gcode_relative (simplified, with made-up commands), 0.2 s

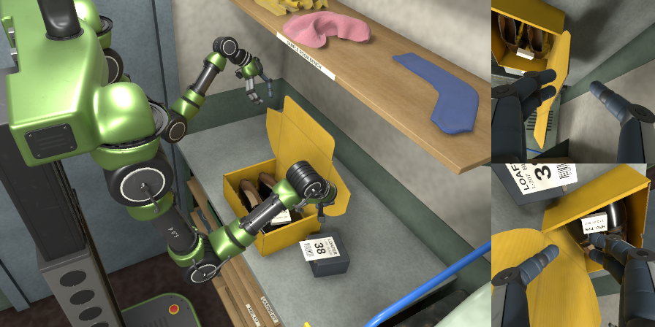R 573 -172 1084, 12 39 -91, -93 36 4, 37, tips 0 -27 145, 12 28 146, -12 27 146. L 659 293 1187, 21 -58 -79, 94 35 0, 42, tips 0 30 146, 12 -29 146, -12 -29 146. Base. Camera 17 -794 1975, 35 66 -67, 90 -45 2

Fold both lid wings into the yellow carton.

T1 G91 G1 X13.3 Y-31.3 Z23.3 A3.0 B-1.1 C-0.9 S41.6
T1 M100 (thumb) 0.0 -1.2 0.0
T1 M100 (index) 0.0 1.1 0.4
T2 G91 G1 X0.0 Y0.0 Z0.0 A0.0 B0.0 C0.0 S42.0
